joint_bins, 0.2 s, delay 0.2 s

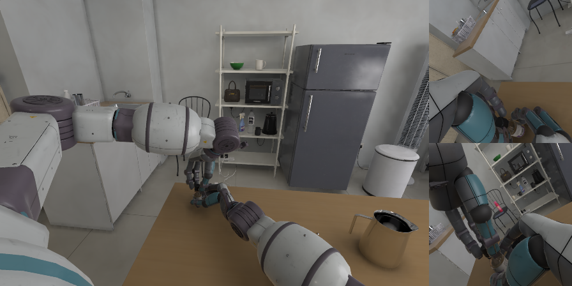R joints 95 -13 -92 72 -134 15 -84, 550 609 32, -46 80 -39, 87 50 0, 31, tips 22 32 153, 30 84 154, 6 83 154. L joints -29 100 52 110 -114 108 -66, 554 614 84, -22 -3 -97, 3 -100 3, 19, tips 22 -35 154, 30 -77 154, 5 -72 155. Torso joints 395. Camera 207 73 531, 57 72 -40, 79 -62 0

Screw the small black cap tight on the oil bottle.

128 128 128 128 128 128 128 57 128 128 128 128 129 128 128 130 128 129 124 129 133 126 127 147 66 128 126 127 128 128 128 128 127 128 128
